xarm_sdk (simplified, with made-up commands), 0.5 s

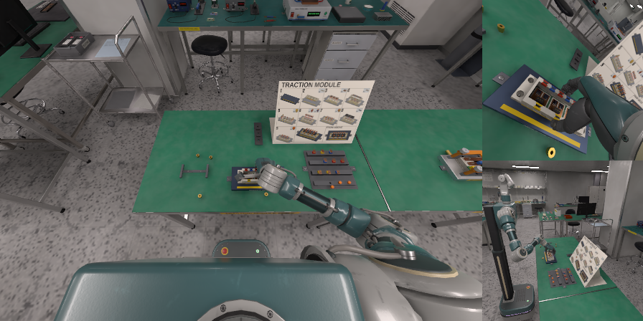R 417 -83 40, -1 -1 -100, 100 1 -1, 57, tips 15 10 125, 24 82 125, 7 82 126, -10 43 56, -22 42 51. Base. Head 0 60. Camera 119 -3 689, 50 0 -87, 0 -100 0
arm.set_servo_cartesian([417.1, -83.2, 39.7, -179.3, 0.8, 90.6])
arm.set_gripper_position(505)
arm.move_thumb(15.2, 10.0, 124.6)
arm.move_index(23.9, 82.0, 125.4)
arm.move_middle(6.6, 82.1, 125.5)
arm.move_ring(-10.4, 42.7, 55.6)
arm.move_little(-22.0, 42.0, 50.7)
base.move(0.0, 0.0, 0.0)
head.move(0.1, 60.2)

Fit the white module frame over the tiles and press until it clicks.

arm.set_servo_cartesian([416.9, -83.1, 36.6, -179.3, 0.7, 90.7])
arm.set_gripper_position(358)
arm.move_thumb(19.8, 54.8, 111.6)
arm.move_index(21.7, 59.8, 121.4)
arm.move_middle(6.0, 60.6, 119.0)
arm.move_ring(-10.4, 42.7, 56.6)
arm.move_little(-21.3, 41.2, 51.4)
base.move(0.1, 0.2, 0.0)
